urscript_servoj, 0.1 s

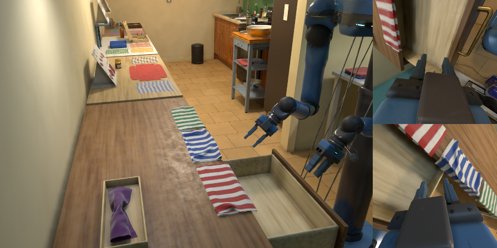R joints -39 -9 125 -28 -80 -17, 457 -38 878, 71 -1 -71, 55 -61 56, 42. L joints -4 -45 146 -3 -65 -86, 299 211 855, 59 1 -81, -81 0 -59, 42. Torso joints 630. Base. Camera 972 1114 1540, -17 -89 -42, -98 20 -2
servoj([-0.6879, -0.1504, 2.1741, -0.4828, -1.3914, -0.2929]) # right
rq_move(141) # right
servoj([-0.0633, -0.7869, 2.5467, -0.0466, -1.1355, -1.4997]) # left
rq_move(142) # left
set_torso([0.630])
set_base([0.000, 0.000, 0.0000])

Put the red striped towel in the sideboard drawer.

servoj([-0.7167, -0.1268, 2.0964, -0.5374, -1.3166, -0.3751]) # right
servoj([0.1015, -0.7000, 2.5175, 0.0630, -1.1550, -1.6758]) # left
